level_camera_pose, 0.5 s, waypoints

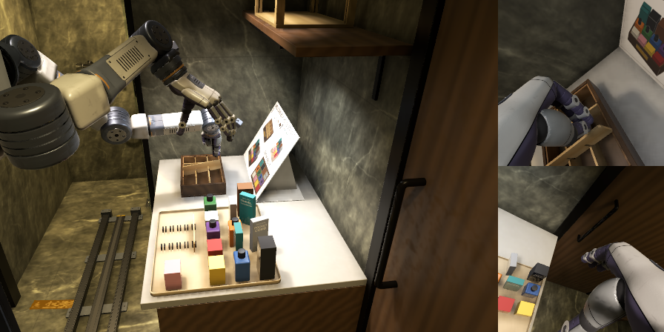R -96 326 785, 0 100 0, 100 0 -8, 96, tips 15 -12 123, 21 106 124, 4 106 125, -13 107 122, -28 104 102. L -124 653 1347, 1 100 4, 10 4 -99, 0, tips 15 -45 124, 24 -51 125, 6 -51 125, -10 -42 58, -21 -41 53. Base. Camera 772, 1 47 88, 100 -1 0
R476581446500600500600500492096t500500500i500500500m500500500r500500500l500500500 L469663587501600504510504401000t500500500i500500500m500500500r500500500l500500500 B500500500

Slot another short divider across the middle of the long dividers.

L458665585511599503512502401020t500516500i501487500m500487500r500502505l501502505
